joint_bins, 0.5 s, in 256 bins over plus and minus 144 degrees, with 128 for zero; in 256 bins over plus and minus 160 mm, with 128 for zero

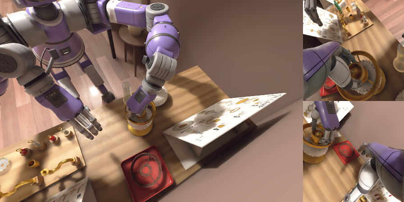R joints 134 49 -78 123 -106 84 -120, 499 -107 233, 0 0 -100, 97 24 0, 96, tips 15 -33 109, 22 127 109, 4 127 111, -12 128 107. L joints 132 33 -92 78 116 -75 -49, 567 82 164, 1 17 -99, 4 98 17, 43, tips 15 -18 124, 24 -75 125, 6 -76 125, -10 -42 56. Torso joints 308. Camera 778 -81 672, -36 38 -85, 65 76 7

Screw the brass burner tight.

128 128 128 128 128 128 128 255 128 128 128 128 128 128 128 128 128 128 128 128 127 114 129 109 129 102 73 74 128 128 128 128 128 128 128 128 128 128 128 128 129
